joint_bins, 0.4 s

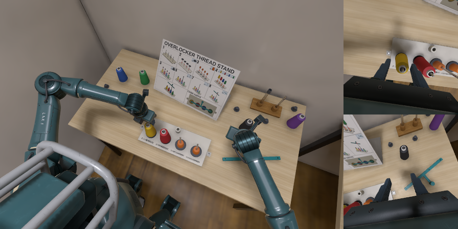R joints 93 63 -85 108 -106 77 46, 527 -301 213, 46 0 -89, 0 -100 0, 53. L joints 105 33 -108 110 -88 76 76, 437 107 144, 12 1 -99, 0 -100 -1, 54. Torso joints 376. Base. Camera 181 -207 963, 37 24 -90, 46 -88 -5

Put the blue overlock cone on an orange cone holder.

128 128 128 128 128 128 128 122 125 146 128 93 117 121 80 133 128 128 128 128
